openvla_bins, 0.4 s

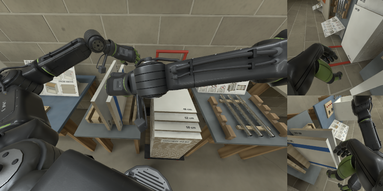R -83 -18 395, 3 1 100, -100 -3 3, 56, tips 15 11 124, 21 82 125, 4 82 125, -13 83 122, -27 85 109. L -73 -183 555, 4 2 100, -100 -4 4, 40, tips 14 -19 124, 21 -74 125, 4 -75 125, -12 -75 121, -27 -77 109. Base. Head 21 46. Camera 633, 0 -70 -72

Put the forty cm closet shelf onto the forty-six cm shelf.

128 128 128 128 128 128 148 128 128 128 128 128 128 128 128 128 128 128 128 128 128 128 128 128 128 128 128 128 106 128 128 128 128 128 128 128 128 128 128 128 128 128 128 128 105 188 129 128 128
